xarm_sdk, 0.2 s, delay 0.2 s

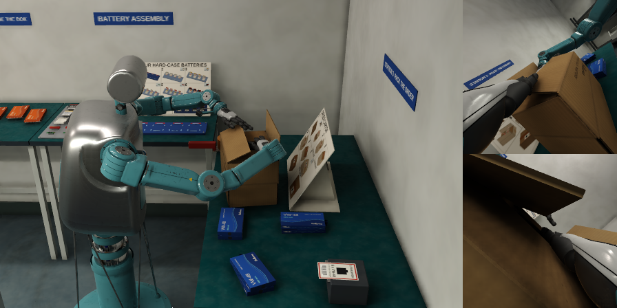R 624 33 139, 3 44 -90, 5 90 44, 28, tips 56 104 74, 27 142 99, 5 152 103. L 550 207 169, 23 -41 -88, -48 74 -47, 30, tips 55 -104 74, 27 -143 95, 5 -153 102. Base. Camera 221 -1725 1066, 14 88 -45, 99 -16 -1
right.set_servo_cartesian([624.4, 32.7, 139.1, 154.0, 0.2, 176.8])
right.set_gripper_position(247)
right.move_thumb(55.8, 104.0, 74.2)
right.move_index(27.0, 141.6, 98.7)
right.move_middle(5.2, 152.2, 103.0)
left.set_servo_cartesian([550.1, 207.2, 169.1, -151.9, -1.6, -148.2])
left.set_gripper_position(262)
left.move_thumb(55.3, -103.7, 74.2)
left.move_index(26.5, -143.4, 95.4)
left.move_middle(4.6, -153.4, 102.5)
base.move(0.0, 0.0, 0.0)

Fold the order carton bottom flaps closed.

right.set_servo_cartesian([622.8, -2.4, 232.7, 162.4, 0.1, 176.8])
right.set_gripper_position(254)
right.move_thumb(55.5, 104.3, 74.5)
right.move_index(26.0, 142.6, 97.8)
right.move_middle(4.1, 152.8, 102.4)
left.set_servo_cartesian([550.7, 207.5, 141.4, -155.8, -5.1, -148.2])
left.set_gripper_position(230)
left.move_thumb(55.7, -103.7, 73.7)
left.move_index(28.5, -140.3, 99.4)
left.move_middle(4.8, -152.2, 101.9)
base.move(0.1, -0.2, 0.0)
